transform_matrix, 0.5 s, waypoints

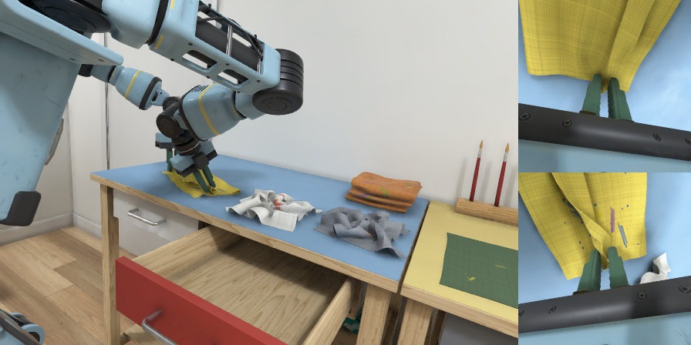R 469 -133 805, 46 -18 -87, 81 -32 50, 12. L 569 105 795, 0 0 -100, -93 37 0, 11. Base. Camera -199 -667 1058, 85 47 -23, 50 -86 9
right matrix: 0.366 0.807 0.463 0.469 0.931 -0.318 -0.182 -0.133 0.000 0.497 -0.868 0.805; gripper: 0.012
left matrix: -0.367 -0.930 -0.001 0.569 -0.930 0.367 0.000 0.105 0.000 0.001 -1.000 0.795; gripper: 0.011
base: 0.000 0.000 0.000

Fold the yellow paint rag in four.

right matrix: 0.367 0.807 0.463 0.476 0.930 -0.318 -0.183 -0.136 0.000 0.498 -0.867 0.809; gripper: 0.026
left matrix: -0.369 -0.930 0.001 0.560 -0.930 0.369 0.001 0.109 -0.001 -0.001 -1.000 0.795; gripper: 0.032
